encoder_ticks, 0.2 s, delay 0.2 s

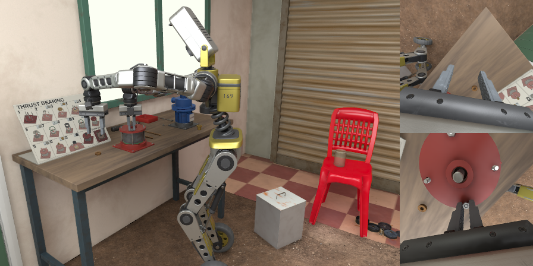R joints 74 -1 -75 79 -109 101 148, 423 75 120, 0 0 -100, -95 -31 0, 12. L joints 115 51 -122 84 -73 81 -63, 498 331 180, 0 0 -100, 100 -1 0, 51. Torso joints 399. Base. Camera -91 1579 591, 10 -95 -31, -99 -11 0
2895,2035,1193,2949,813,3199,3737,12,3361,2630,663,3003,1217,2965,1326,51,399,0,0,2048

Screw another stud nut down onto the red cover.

2899,2035,1188,2943,819,3199,3688,27,3361,2630,663,3003,1217,2965,1326,51,399,0,0,2048
